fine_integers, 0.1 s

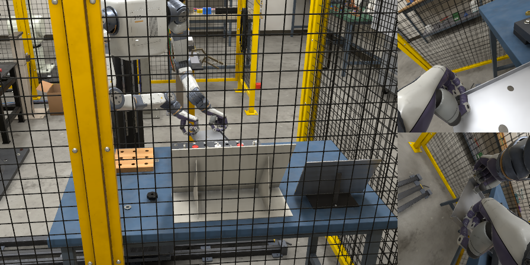R 307 114 0, 32 -13 -94, 40 92 1, 0, tips 18 39 105, 19 52 107, 7 44 69, -10 40 61, -21 39 56. L 362 255 -3, 26 -11 -96, -39 -92 0, 0, tips 18 -39 105, 19 -52 107, 6 -44 69, -10 -40 61, -21 -39 56. Base. Camera 1787 -1134 910, -68 60 -42, 66 75 0
30717,11358,-41,5679,27359,-865,0,1760,3925,10527,1938,5192,10698,665,4365,6917,-986,3997,6103,-2066,3932,5561,36153,25492,-290,29974,-6142,4250,0,1794,-3934,10519,1918,-5196,10746,633,-4393,6867,-991,-4009,6144,-2065,-3925,5554,0,0,0

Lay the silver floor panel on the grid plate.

30656,11283,-124,5669,27361,-896,0,2060,5808,9244,2329,3400,9360,665,4365,6621,-991,3997,5892,-2026,3920,5432,36113,25384,-364,29959,-6141,4242,0,2007,-5739,9252,2416,-3290,9222,633,-4393,6571,-998,-4015,5971,-2025,-3963,5351,-2,-1,-3
